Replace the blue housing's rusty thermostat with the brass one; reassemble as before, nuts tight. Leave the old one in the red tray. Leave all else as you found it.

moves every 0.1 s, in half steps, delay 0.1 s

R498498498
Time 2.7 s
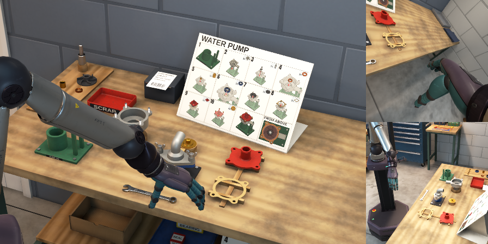C534 R502755541500600500599500516096t515488623i521606624m504606625r487607622l472604602e421644496

hold
Ri501500500r500489501l500498501
Ri502500500m501500500r500458494l502476507
Ri502500500m502500500r502437467l506446496
Rm502500500r503451448l507440468
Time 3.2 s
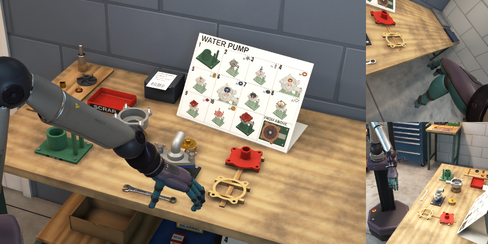C534 R502755541500600500599500516096t515488623i523605624m505606625r488560612l474575609e421644496

Rl505463455
Rl501490466
hold
R498498496t500501500i500499500m500499500r500501495l500501494
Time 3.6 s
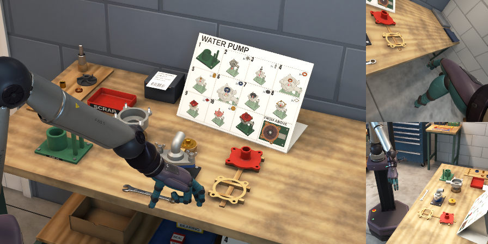C534 R502755541500600500599500516096t515488623i523606624m506606625r490539570l478538563e421644496

R498488488t500512501i500485501m500488500
R498474476t500512501
R500466450500504500500t500514501i501488500m500488500
R502470420500506500500t500513500i501489500m500488500
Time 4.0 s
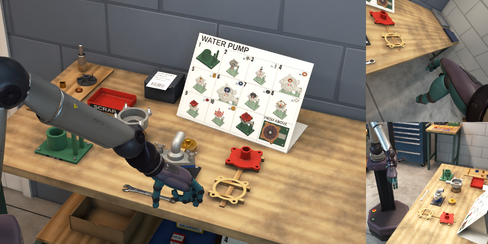C534 R502752538500600500599500516076t515501624i523590625m506594625r490540566l479539560e419642493

R503480390500508500500t500513500i500488500m500488500
R503490368500508500500t500513500i500488500m500488500
R503496356500508500500t500511500i500488500m500488500
R503498350500508500500t500510500i500488500m500488500
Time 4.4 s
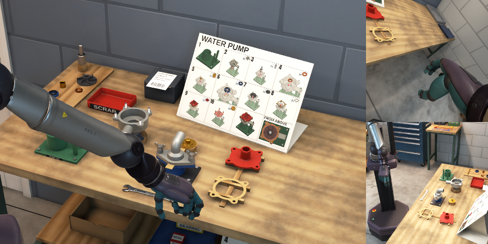C534 R503750519500600500599500511045t515517625i524575625m506578625r490540566l479539560e414640485

R503498348500510500500t500509500i500488500m500488500
R503498348500510500500t500509500i500494500m500488500
R503498354500510498500t500509500i500495500m500494500
R503498362500508498500t500504500m500495500
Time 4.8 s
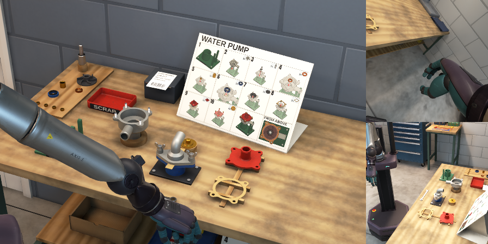C534 R503749495500600500600500506021t515528625i524564626m506564626r490540566l479539560e411639477

R503498378500508500500i500499500m500499500
R501498396500506500500t501507498i499495499m500495498r500500499l500501499
R502498426t500502499i500499499m500499499r500499500l501500500
R500498458t500508498i499496499m500496499r500500499l500500499
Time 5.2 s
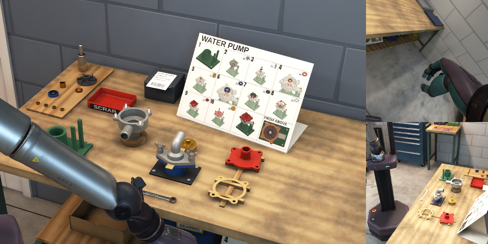C534 R504749478500600500600500502012t516533623i523560625m506560624r490540566l479539559e410640470

Rt499498501i500502501m500502501r500500501l500500501
hold
hold
hold
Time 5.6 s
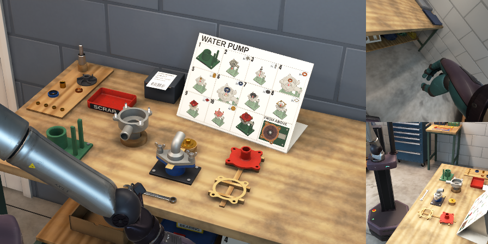C534 R504749476500600500600500502015t515532624i523562626m506562625r490540566l478539560e410640469

Rr500500499
Rl500500499
R496498498
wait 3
R498500498
B501501503
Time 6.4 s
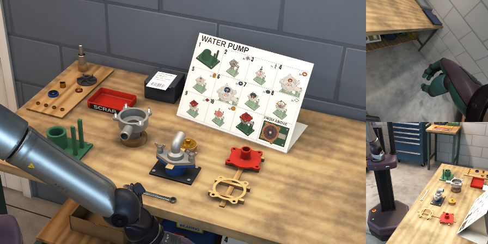C534 R504749475500600500600500502015t515532624i523562626m506562625r490540566l478539559e409640469

B504504512
B509509525
B514514537
B518518548
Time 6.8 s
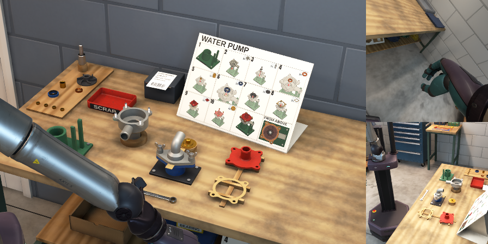C534 R506749487500600500600500509015t515532624i523562626m506562625r490540566l478539559e413640475

B521521557
B523524565
B525527572
B527529577
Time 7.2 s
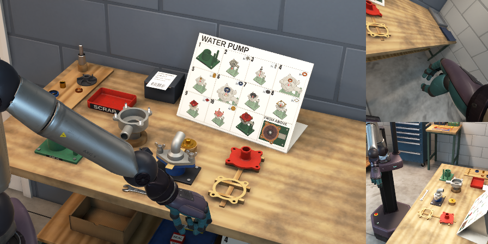C534 R510749522500600500596500527015t515532624i523562626m506562625r490540566l478539559e420640493

B528530579
B528530579
B527530578
B525528574
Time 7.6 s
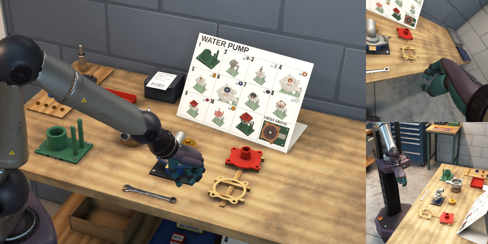C534 R505749567500600500587500549015t515532624i523562626m506562625r490540566l478539559e425640517

B523526569
B521523561
B519519552
B515515542
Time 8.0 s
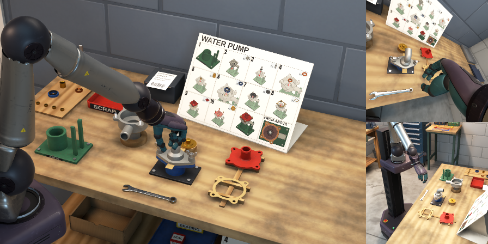C534 R493749600500600500577500564015t515532624i523562626m506562625r490540566l478539559e423640536

B511511531
B507507518
hold
hold
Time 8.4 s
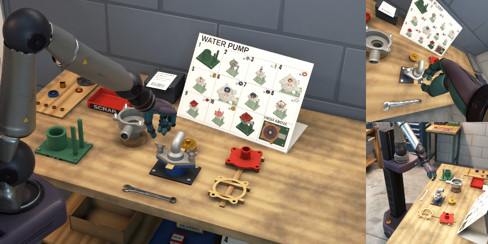C534 R488749611500600500573500568015t515532624i523562626m506562625r490540566l478539559e422640543

hold
hold
hold
hold
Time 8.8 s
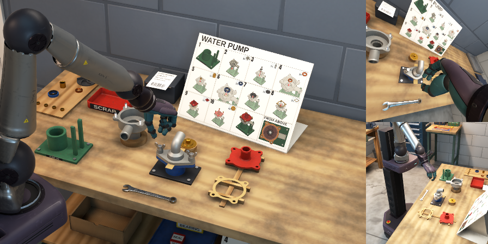C534 R489749610500600500573500568015t515532624i523562626m506562625r490540566l478539559e423640543

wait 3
R500498498e494506496
Re490512494
Re484520492
R498496498e478526490
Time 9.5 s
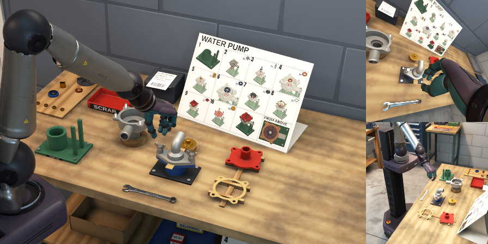C534 R489749610500600500573500568015t515532624i523562626m506562625r490540566l478539559e422641542

Re472532490
Re468538490
Re466542492
Re464546494
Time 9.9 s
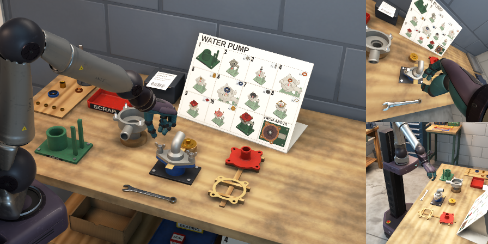C534 R489749610500600500573500568015t515532624i523562626m506562625r490540566l478539559e417647541

Re464548496
Re464550498
Re464550498
Re466552500
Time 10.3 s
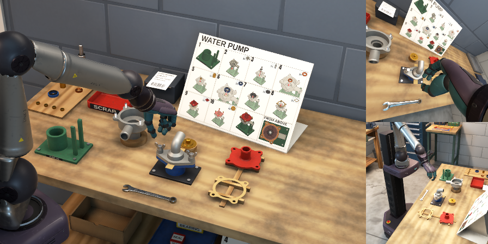C534 R489749610500600500573500568015t515532624i523562626m506562625r490540566l478539559e411655540

Re466552500
R500500498e470552502
Re474548502
Re480540502
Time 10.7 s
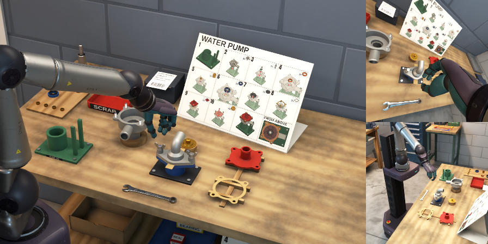C534 R489749610500600500573500568015t515532624i523562626m506562625r490540566l478539559e406663540

R500500498e484532502
Re490522502
hold
hold
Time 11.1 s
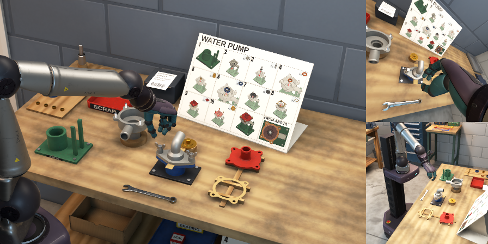C534 R489749610500600500573500568015t515532624i523562626m506562625r490540566l478539559e403667540

hold
hold
R502500512498484498500
R502500528496468498500
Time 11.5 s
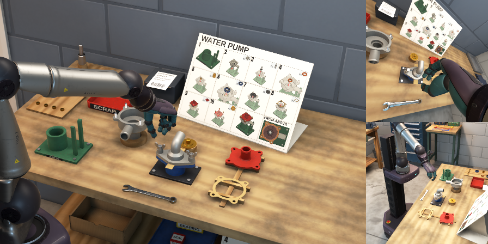C534 R489749611500600500572500569015t515532624i523562626m506562625r490540566l478539559e404667540

R504500548494448496500
R504504562492434494500
R504516574492420490500
R504534578494416490500e628530493
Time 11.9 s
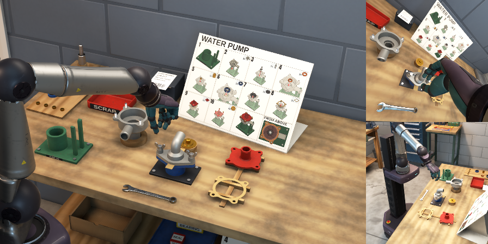C534 R489750620504600496545502589015t515532624i523562626m506562625r490540566l478539559e416668540

R504558562496434492500
R504576538498456494500
R500576518
R498564506
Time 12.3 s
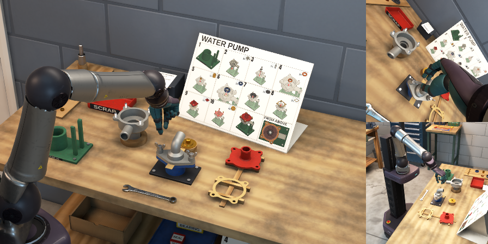C534 R491760628509599496516503599015t515532624i523562626m506562625r490540566l478539559e433673540

R498542500502498500500
hold
hold
hold
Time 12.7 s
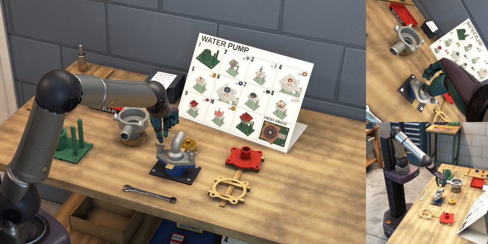C534 R491766628509600496515502599015t515532624i523562626m506562625r490540566l478539559e436675540

hold
R498514498
R498530498
R498540498
R500538500500494500500
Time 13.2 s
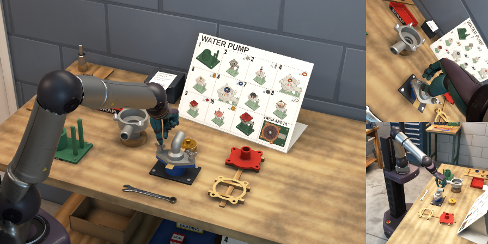C534 R490769628509600496515502599015t515532624i523562626m506562625r490540566l478539559e438675540

R500526500496458502500
R498516502494418504500
R500504502488386502500
R498500502484372498500
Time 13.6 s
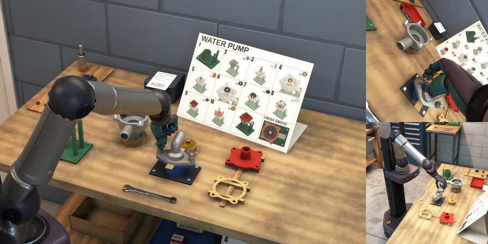C534 R490773629509600496489505599015t515532624i523562626m506562625r490540566l478539559e451682538

R496498504480366494500
R494498504480372494500t500501500
R496500502484408498500
R498496500492456500500t498502499i500499499
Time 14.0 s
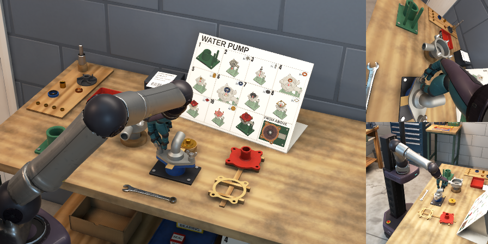C534 R490773630515599494427515567017t516530625i523562626m506562625r490540566l478539559e465694544

R500476496504528502500
R502458494514588502500
R502454492520630506500t498502500i501499500
R502468492522648508500t499501500
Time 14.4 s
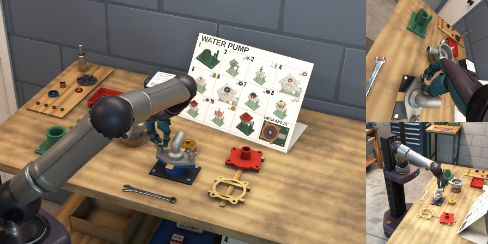C534 R490769629513599494438513577015t515532624i523561625m506562625r490540566l478539559e458687539

R502484494520646502500t500500501
R500494494516638494500t501499500
R498498494512620488500i499500500
R496496494510596484500
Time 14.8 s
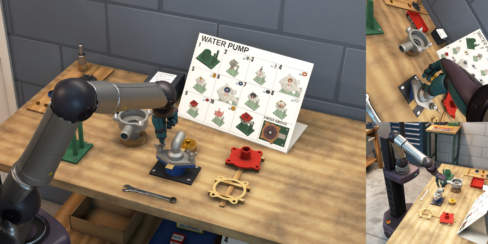C534 R490767628508600495512504599014t515532624i524561625m506562625r490540566l478539559e435674541

R496494496508576484500
R496494496506564486500
R496496498506558488500
R496496498506558488500
